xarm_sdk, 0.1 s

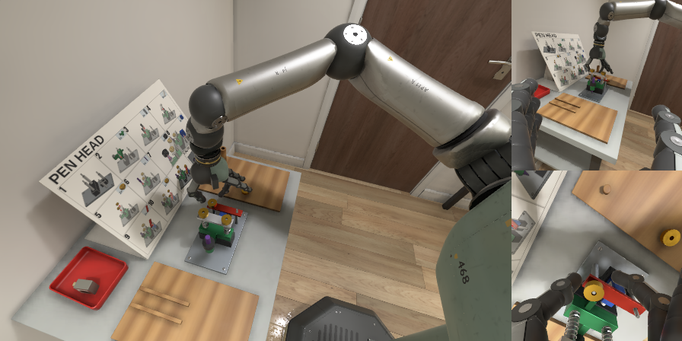R 626 -191 85, 1 0 -100, -78 -63 -1, 34, tips 0 -27 145, 23 99 132, 0 25 146, -23 103 129. L 445 312 225, 34 -94 -7, -94 -35 6, 126, tips 0 76 145, 23 -74 147, 0 -74 147, -23 -74 147. Base. Camera 434 167 642, 14 -65 -74, -96 -27 7
right.set_servo_cartesian([626.3, -191.3, 85.0, -179.5, -0.2, -51.2])
right.set_gripper_position(229)
right.move_thumb(0.0, -26.8, 145.0)
right.move_index(23.0, 99.2, 132.2)
right.move_middle(0.0, 24.9, 146.5)
right.move_ring(-23.0, 102.6, 128.9)
left.set_servo_cartesian([444.9, 311.7, 225.4, 137.9, -84.6, -27.7])
left.set_gripper_position(850)
left.move_thumb(0.0, 75.7, 144.9)
left.move_index(23.0, -74.1, 146.5)
left.move_middle(0.0, -74.1, 146.5)
left.move_ring(-23.0, -74.1, 146.5)
base.move(0.0, 0.0, 0.0)

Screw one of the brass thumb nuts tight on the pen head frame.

right.set_servo_cartesian([623.5, -178.1, 84.4, -179.6, -0.7, -39.7])
right.set_gripper_position(221)
right.move_thumb(0.0, -25.0, 144.8)
right.move_index(23.0, 102.8, 128.7)
right.move_middle(0.0, 25.1, 146.4)
right.move_ring(-23.0, 102.6, 128.8)
left.set_servo_cartesian([444.6, 313.6, 224.8, 137.5, -84.6, -27.4])
base.move(0.0, 0.2, 0.0)
